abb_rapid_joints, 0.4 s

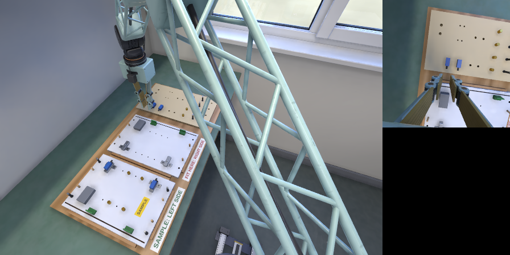R joints -51 51 81 0 48 50, 601 707 100, -1 -1 -100, 1 -100 1, 25. Torso joints 126. Camera 51 239 750, 59 24 -78, 38 -93 0
MoveAbsJ [-51.0,51.5,81.2,0.4,48.2,50.1], vmax, fine, tool0;
g_MoveTo 24.8;
Set_torso [125.8];

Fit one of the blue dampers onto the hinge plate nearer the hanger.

MoveAbsJ [-48.6,54.9,75.5,-0.3,49.5,48.2], vmax, fine, tool0;
